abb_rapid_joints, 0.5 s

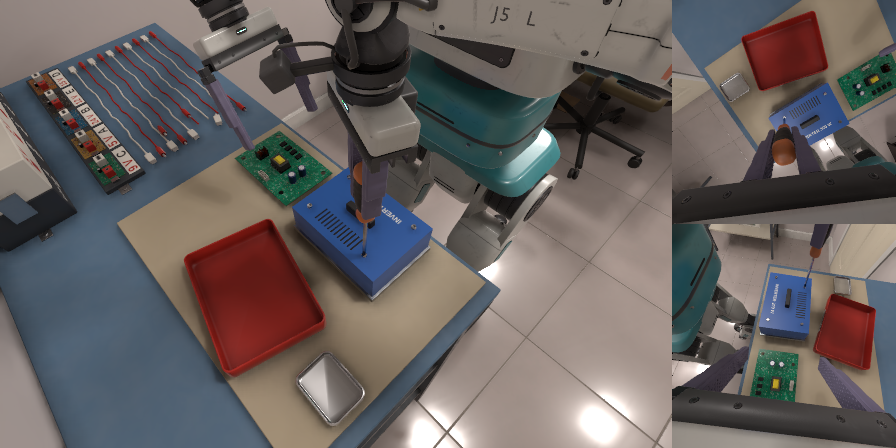R joints 86 71 -75 126 113 -76 -35, 352 -169 172, 0 50 -87, 100 0 0, 128. L joints 123 28 -102 106 118 -86 51, 393 85 225, 1 0 -100, -39 -92 -1, 29. Torso joints 318. Base. Camera 615 302 614, -35 -45 -82, -74 67 -5
T_ROB_R: MoveAbsJ [86.5,71.0,-74.8,125.8,113.3,-76.0,-35.2], vmax, fine, tool0;
T_ROB_R: g_MoveTo 128.0;
T_ROB_L: MoveAbsJ [123.1,27.6,-102.4,105.8,118.2,-86.0,51.2], vmax, fine, tool0;
T_ROB_L: g_MoveTo 28.8;
Set_torso [318.4];
Set_base [0.0,0.0,0.0];

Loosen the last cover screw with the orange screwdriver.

T_ROB_R: MoveAbsJ [86.5,70.9,-74.8,125.8,113.2,-76.0,-35.2], vmax, fine, tool0;
T_ROB_L: MoveAbsJ [131.0,24.8,-112.5,105.3,124.7,-79.5,110.3], vmax, fine, tool0;
T_ROB_L: g_MoveTo 0.1;
Set_base [-0.2,0.0,0.0];
